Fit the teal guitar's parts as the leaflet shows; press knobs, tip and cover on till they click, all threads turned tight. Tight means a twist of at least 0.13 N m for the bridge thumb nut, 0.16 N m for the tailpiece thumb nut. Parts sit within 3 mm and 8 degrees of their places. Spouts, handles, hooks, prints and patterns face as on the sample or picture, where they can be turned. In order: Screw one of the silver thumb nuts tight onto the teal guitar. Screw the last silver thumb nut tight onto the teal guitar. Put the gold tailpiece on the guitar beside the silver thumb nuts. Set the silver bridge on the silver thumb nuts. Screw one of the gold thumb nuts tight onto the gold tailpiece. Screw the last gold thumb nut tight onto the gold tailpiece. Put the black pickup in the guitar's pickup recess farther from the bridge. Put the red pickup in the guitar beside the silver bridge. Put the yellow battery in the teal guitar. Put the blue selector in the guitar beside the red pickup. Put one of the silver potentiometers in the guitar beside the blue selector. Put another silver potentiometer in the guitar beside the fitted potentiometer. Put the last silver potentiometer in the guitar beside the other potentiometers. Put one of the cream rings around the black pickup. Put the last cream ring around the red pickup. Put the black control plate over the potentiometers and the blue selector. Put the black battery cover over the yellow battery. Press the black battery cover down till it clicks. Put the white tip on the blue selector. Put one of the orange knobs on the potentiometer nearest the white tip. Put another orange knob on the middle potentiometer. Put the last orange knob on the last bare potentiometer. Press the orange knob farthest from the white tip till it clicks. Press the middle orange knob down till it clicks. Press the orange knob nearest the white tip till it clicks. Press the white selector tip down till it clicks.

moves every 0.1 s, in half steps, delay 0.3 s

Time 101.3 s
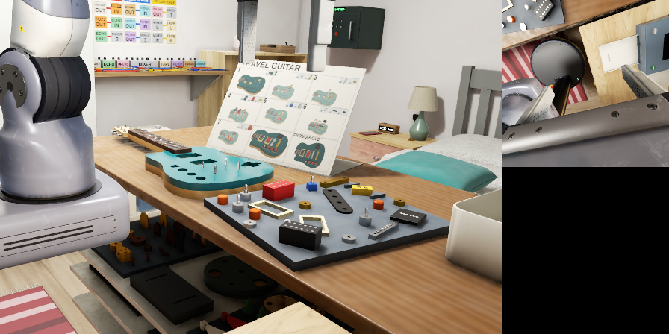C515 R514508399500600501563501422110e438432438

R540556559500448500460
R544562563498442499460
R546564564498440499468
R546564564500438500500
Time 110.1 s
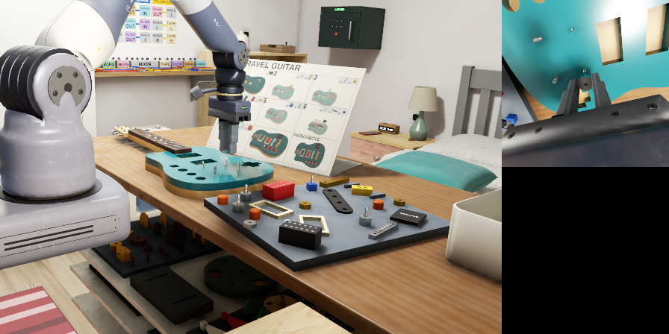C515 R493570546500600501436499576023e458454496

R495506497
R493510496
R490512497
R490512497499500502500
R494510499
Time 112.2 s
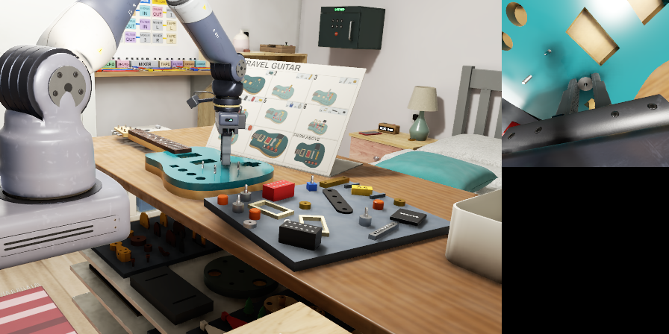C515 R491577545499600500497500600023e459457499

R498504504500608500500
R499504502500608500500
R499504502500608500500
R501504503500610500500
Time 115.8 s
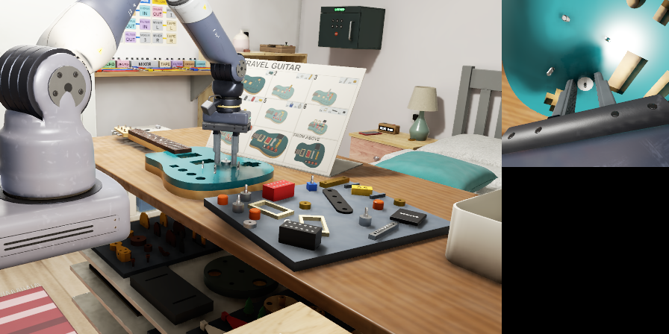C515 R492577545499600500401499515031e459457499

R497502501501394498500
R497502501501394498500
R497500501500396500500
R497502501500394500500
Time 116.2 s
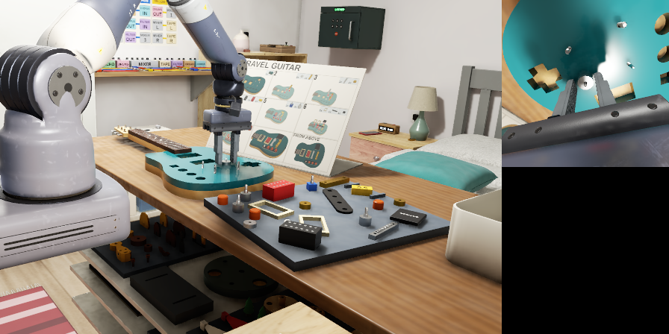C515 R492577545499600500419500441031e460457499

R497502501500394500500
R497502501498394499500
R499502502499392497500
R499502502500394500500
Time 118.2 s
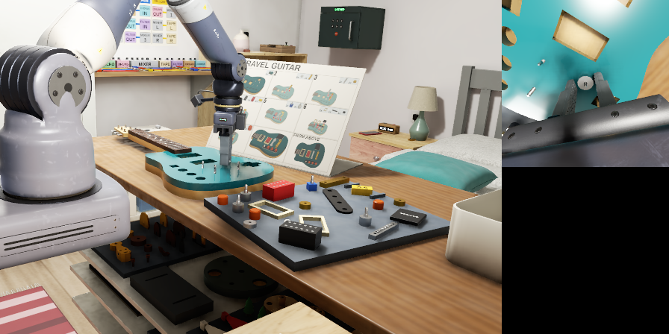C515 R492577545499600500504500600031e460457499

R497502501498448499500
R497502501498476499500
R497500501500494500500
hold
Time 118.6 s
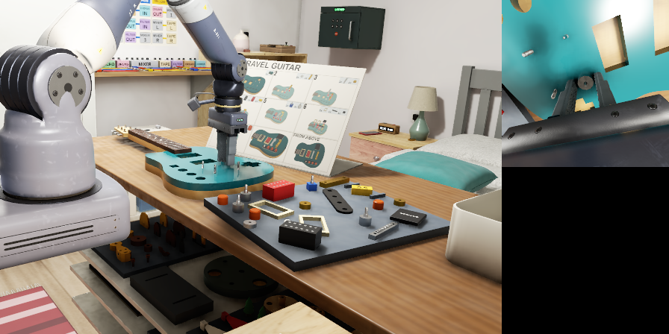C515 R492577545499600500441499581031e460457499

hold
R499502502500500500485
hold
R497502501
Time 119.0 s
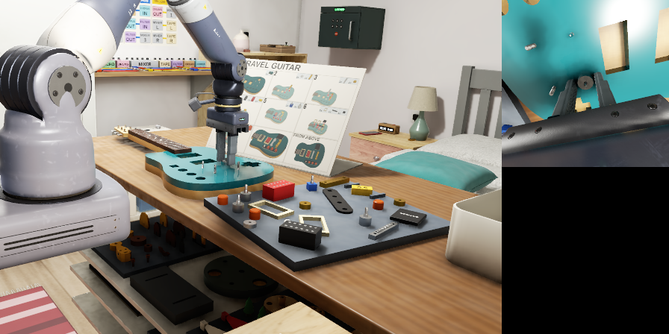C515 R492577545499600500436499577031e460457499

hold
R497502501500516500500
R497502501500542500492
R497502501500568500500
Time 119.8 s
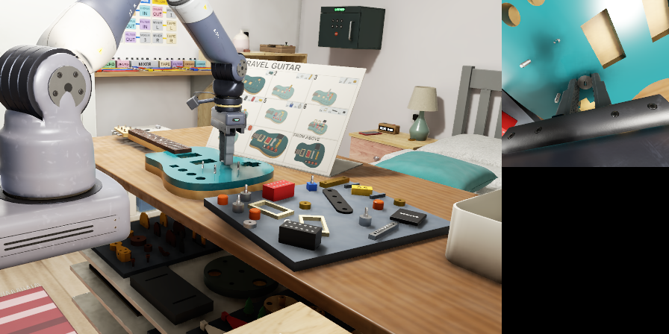C515 R492577545499600500470499595023e460457499

R497502501500608500500
R497502501500608500500
R499502502500606500500
R499502502500606500500
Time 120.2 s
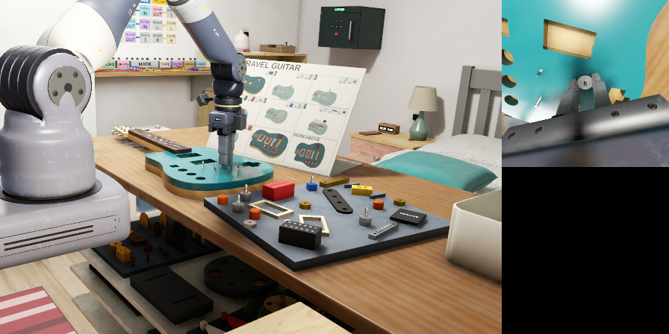C515 R492577545500600500548500588023e459457499

R499502502502606501500
R499502502502606501500
R499502502500608500500
R499502502500606500500
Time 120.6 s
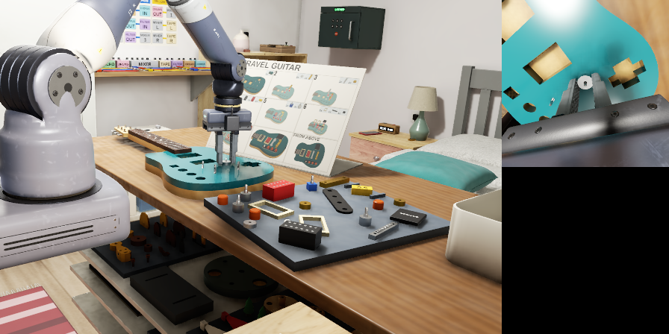C515 R492577545500600500596500526023e459457499

R499502502502608501500
R499502502502608501500
R499502502500608500500
R499502502502606501500
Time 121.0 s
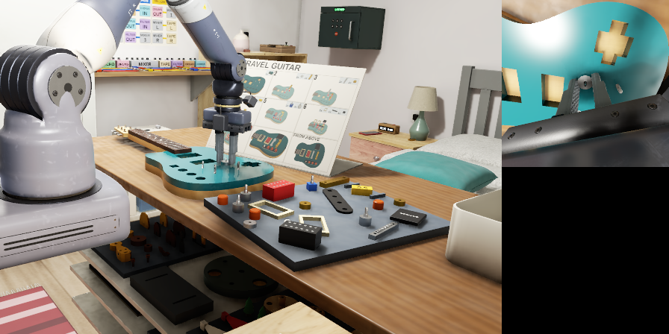C515 R492577545500600500585500448023e459457499

R499502502502606501500
R499502502502606501500
R499502502502608501500
R499502502500608500500
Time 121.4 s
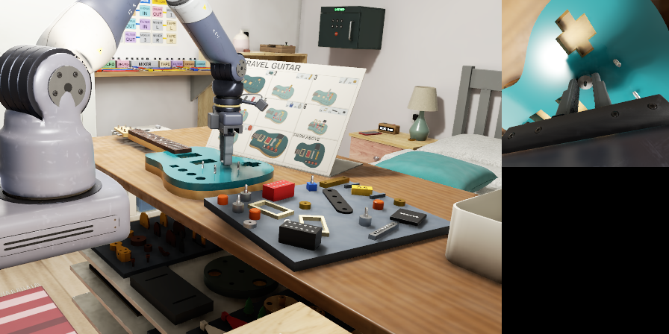C515 R492577545500600500521500402023e459457499

R499502502500606500500
R499502502500608500500
R500502500500606500500
R500502500500606500500
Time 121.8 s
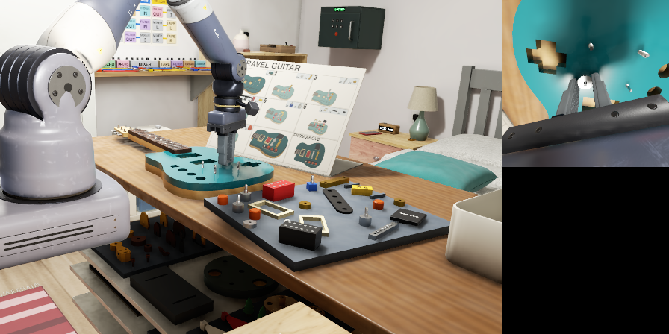C515 R492577545499600500444500417023e460457499

R499502502500608500500
R499502502500598500500
R499502502500578500500
R499502502500552500500
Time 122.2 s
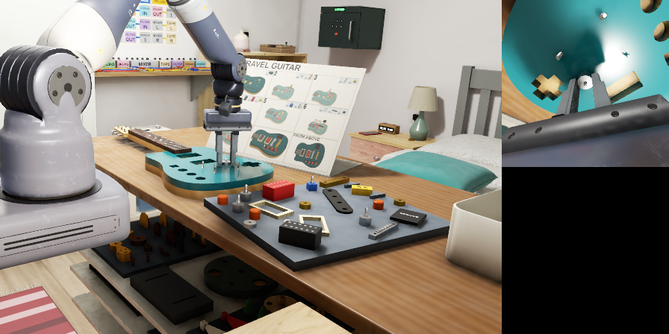C515 R492577545499600500401500485023e460457499

R497502501500524500500
hold
hold
R500502500500500500510
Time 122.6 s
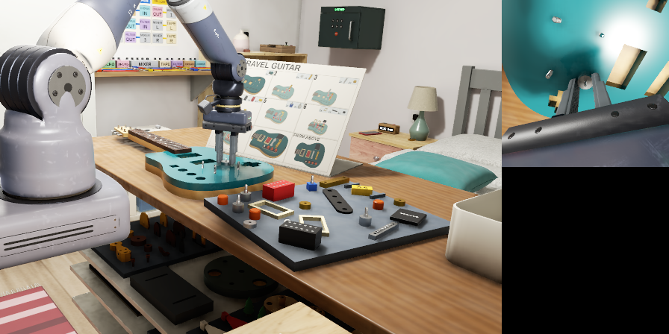C515 R492577545500600500406500535023e460457499

R500502500500500500508
hold
hold
R497502501500494500500
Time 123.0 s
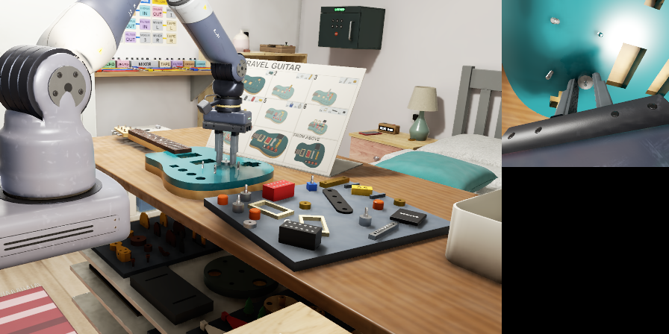C515 R492577545500600500407500536030e460457499

R497502501500472500500
R497502501500446500500
R497502501500420500500
R497502501501404498500
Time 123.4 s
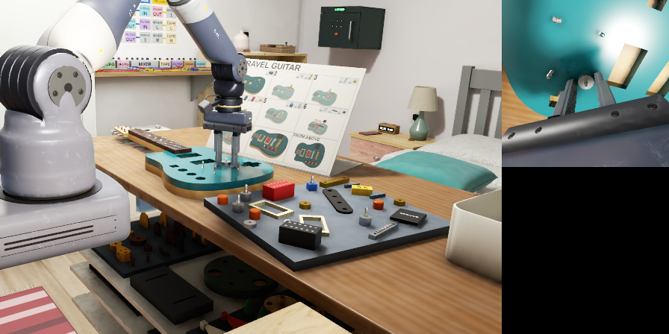C515 R492577545499600500405499532031e460457499

R497502501501396498500
R497500501500394500500
R497502501498392499500
R499502502500394500500
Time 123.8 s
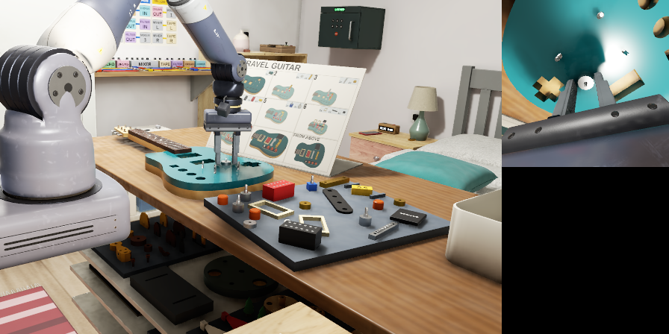C515 R492577545500600501405500469031e460457499

R499502502500394500500
R497502501501394498500
R497502501501392498500
R497500501498392499500
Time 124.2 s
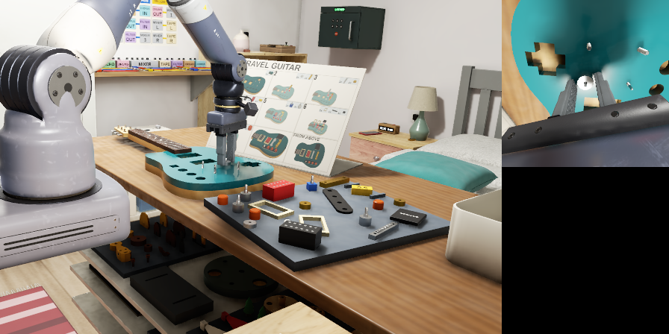C515 R492577545499600501456500410031e460457499

R497502501498394499500
R497502501500394500500
R500502500500392500500
R499502502501392498500
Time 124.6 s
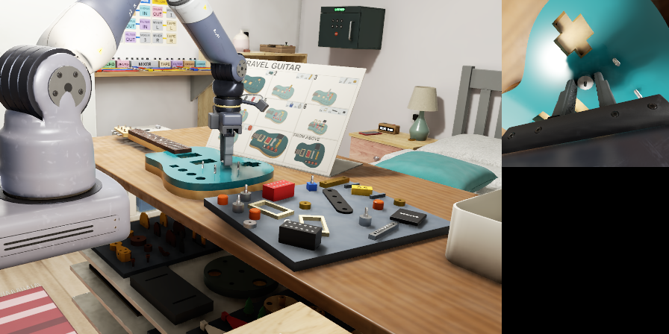C515 R492577545500600500535501406031e460457499

R497502501499394497500
R497500501498396499500
R497500501500394500500
R497502501500392500500
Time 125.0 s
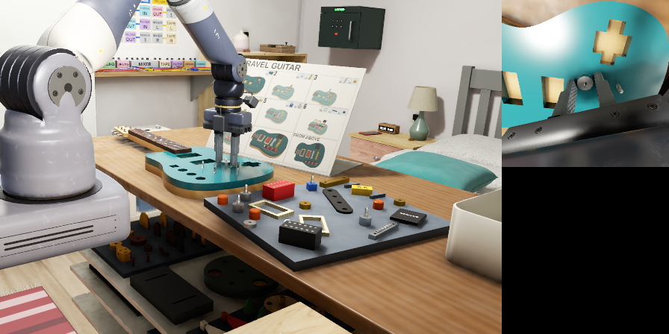C515 R492577545500600501592501462031e460457499

R497502501499392497500
R499502502499394497500
R499502502500392500500
R498502499500394500500
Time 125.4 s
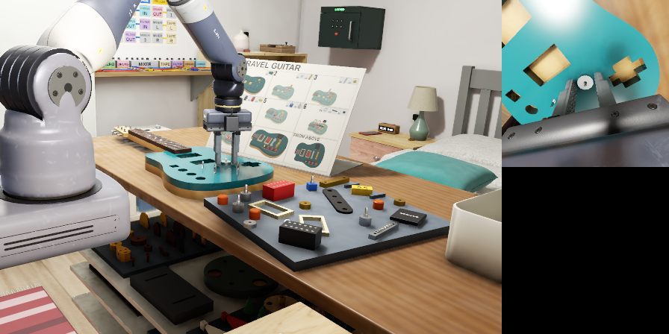C515 R492577545499600501591500540031e460457499

R498502499500394500500
R497500501500392500500
R497502501501394498500
R497502501501398498500
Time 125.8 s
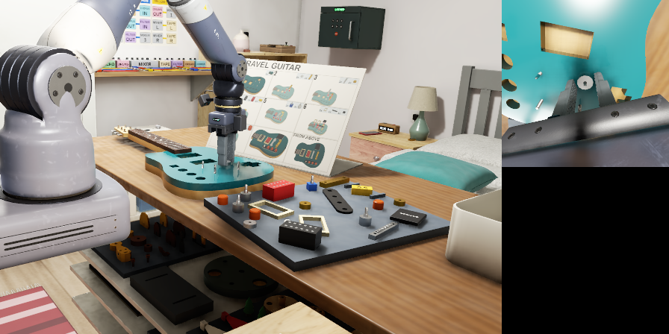C515 R492577545499600501534500594031e460457499

R497502501498410499500
R499502502498432499500
R499502502500462500500
hold
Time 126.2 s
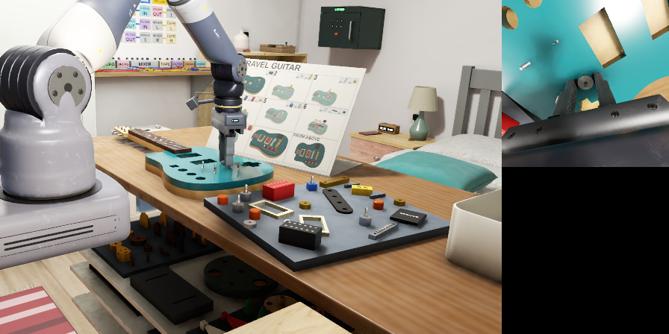C515 R492577545499600501457499590031e460457499

hold
R497500501501502498485
hold
R497502501500500500500
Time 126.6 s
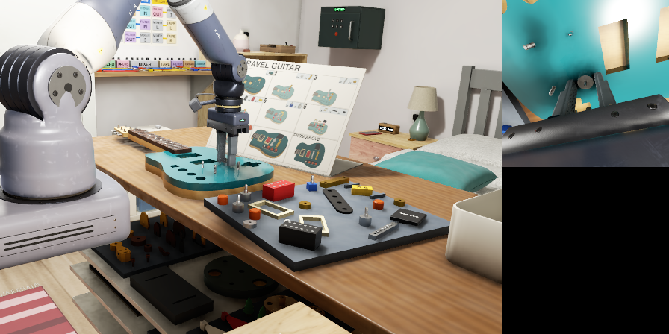C515 R492577545499600500436499577031e460457499

hold
R497502501500504500500
R497502501500528500492
R497502501500554500500
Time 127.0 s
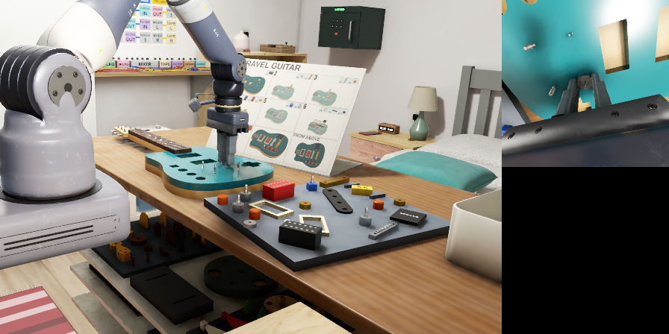C515 R492577545500600501437499578023e460457499

R497502501500580500500
R497502501500598500500
R497502501500606500500
R497502501502606501500
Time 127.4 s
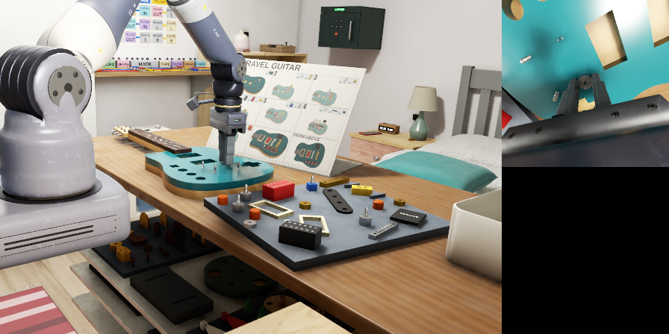C515 R492577545500600501461499592023e459457499

R497502501502606501500
R497502501502606501500
R497502501502608501500
R497502501500608500500
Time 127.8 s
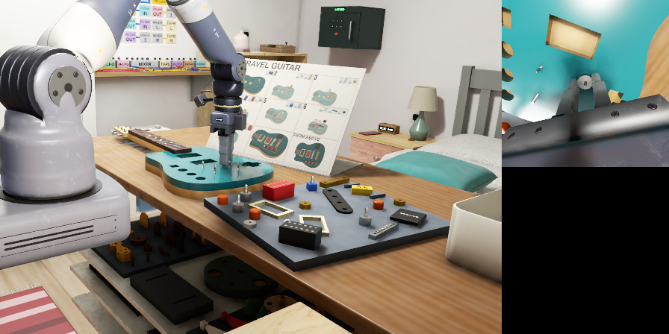C515 R492577545500600500539500592023e459457499

R497502501500606500500
R499502502502606501500
R499502502502608501500
R499502502502606501500
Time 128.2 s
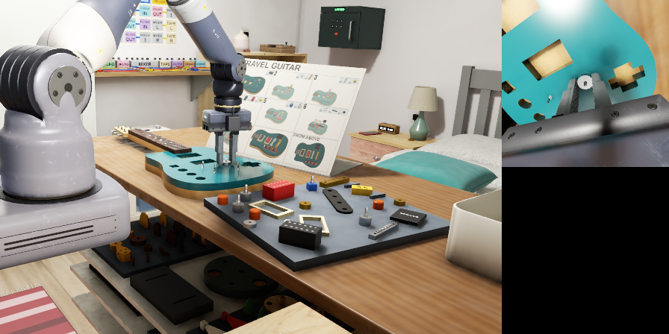C515 R492577545500600500593500536023e459457499

R499502502502608501500
R499502502502606501500
R499502502501606503500
R499502502501608503500
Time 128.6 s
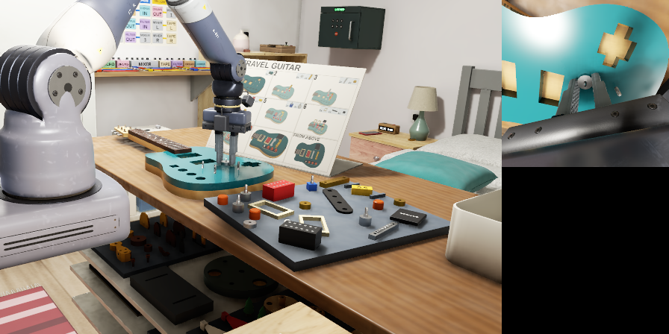C515 R492577545500600501590500456023e459457499

R499502502502608501500
R499502502500608500500
R499502502500608500500
R499502502503606499500
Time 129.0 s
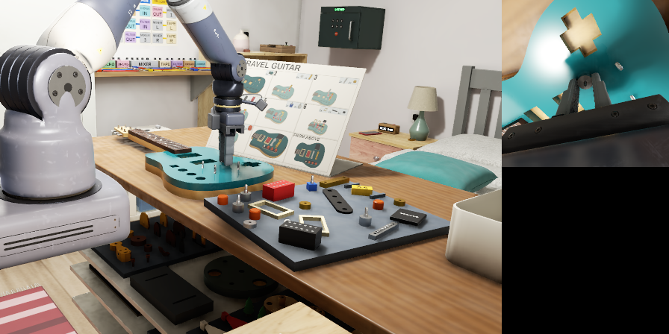C515 R492577545499600500531500405023e460457499

R500502500501606498500
R500502500500608500500
R500502500500608500500
R500502500500606500500
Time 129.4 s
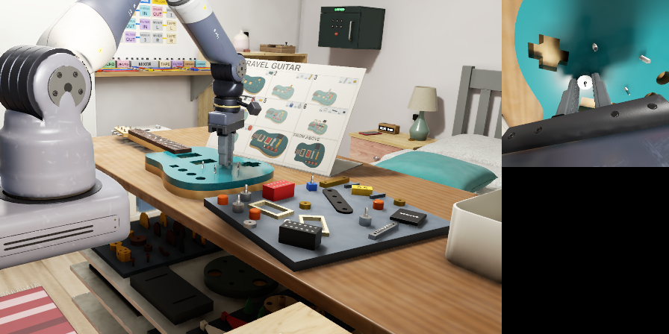C515 R492577545500600500452500412023e460457499

R500502500500606500500
R498502499500604500500
R498502499500590500500
R498502499500570500500
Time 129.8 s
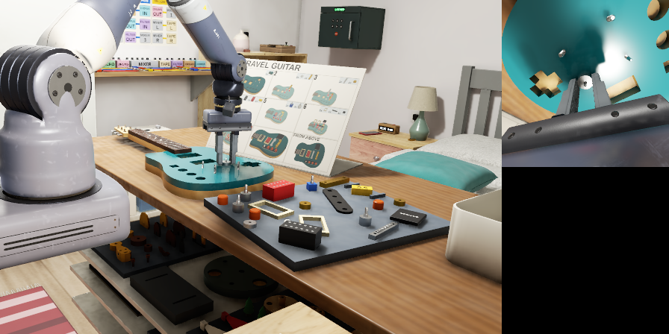C515 R492577545499600500403500475023e460457499

R498502499500538500500
hold
hold
R498502499500500500510
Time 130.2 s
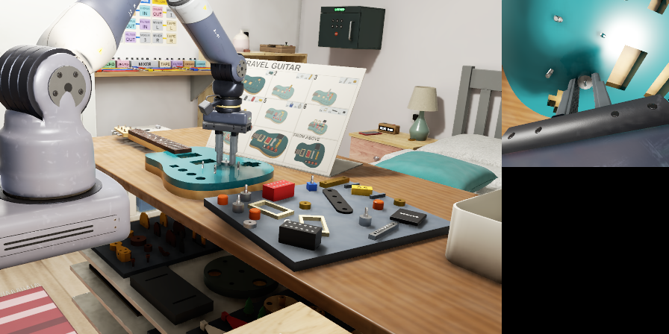C515 R492577545500600500406499534023e460457499

R498502499500500500508
hold
hold
R496502503500496500500
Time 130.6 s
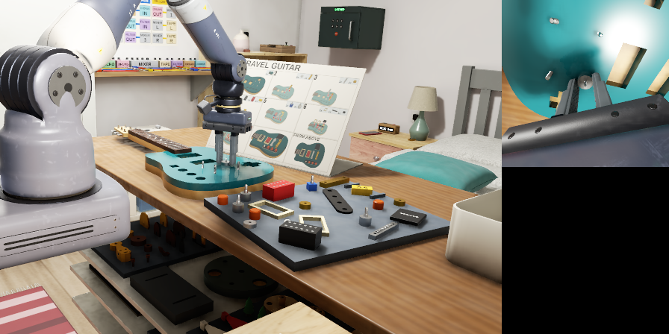C515 R492577545499600500407499536029e460457499

R496502503500474500500
R497502501501450498500
R498502499501426498500
R497500501498410499500
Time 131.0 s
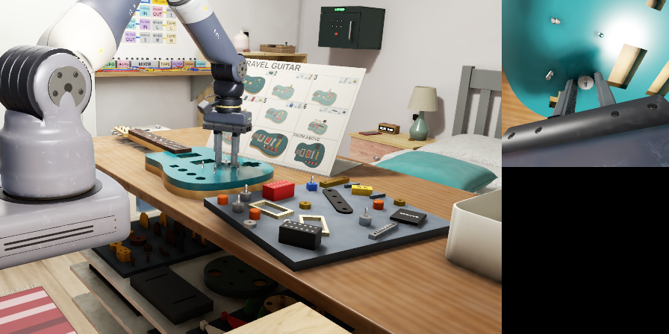C515 R492577545499600501405499533031e460457499

R499502502498404499500
R499502502500402500500
R498502499500400500500
R497500501500402500500
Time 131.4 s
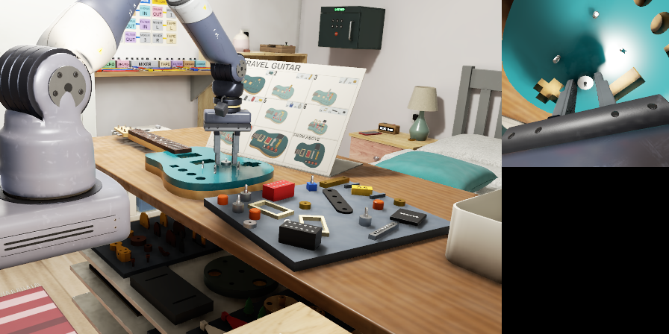C515 R492577545500600500403500475031e459457499

R497502501501404498500
R499502502501402498500
R497502501498400499500
R497502501498404499500
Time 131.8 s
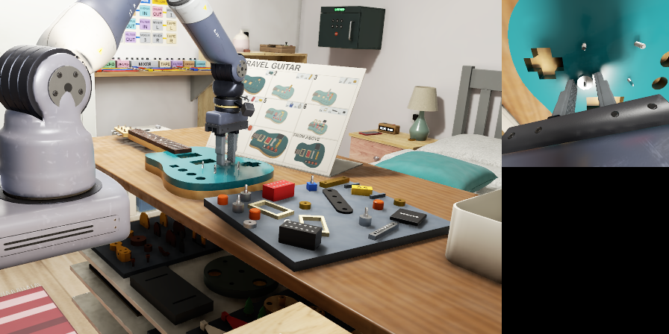C515 R492577545499600501446500416031e460457499

R497502501500404500500
R498500499500402500500
R500500500499400497500
R499502502499402497500
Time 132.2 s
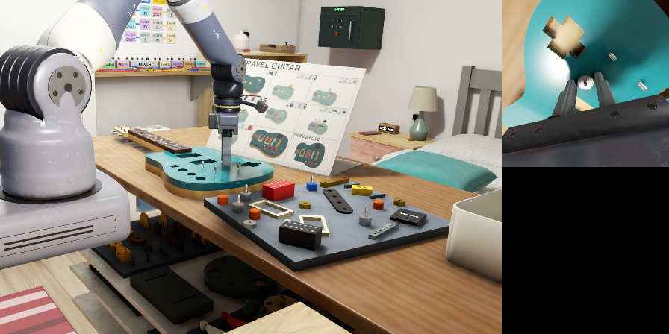C515 R492577545500600501518501402031e460457499

R496502503500402500500
R497502501500402500500
R498502499498404499500
R497502501498402499500
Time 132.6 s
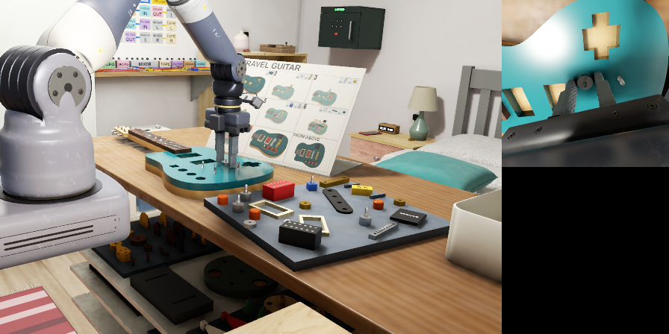C515 R492577545500600501580500441031e459457499

R497502501500402500500
R499502502500404500500
R499502502501418498500
R497502501501436498500
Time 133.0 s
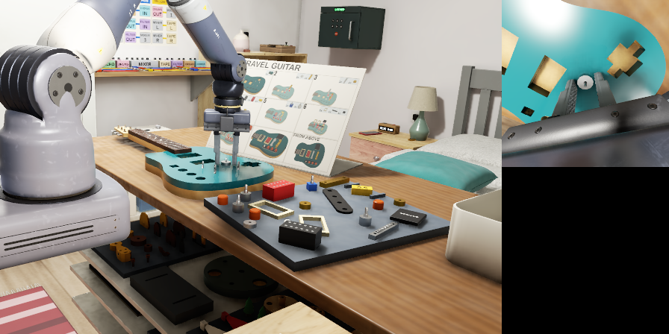C515 R492577545499600500599500510031e460457499

R497500501500464500500
hold
hold
hold
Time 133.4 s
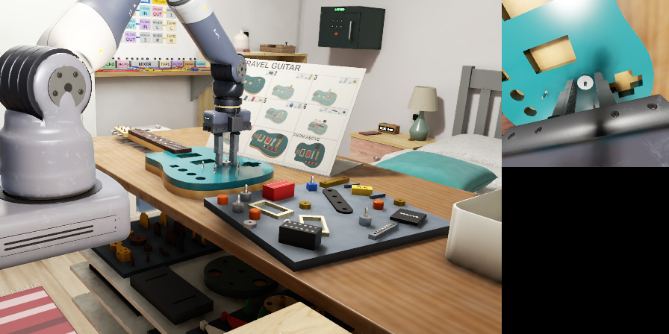C515 R492577545500600501579500561031e460457499

R497502501498500499485
hold
hold
hold
R498502499501514498500
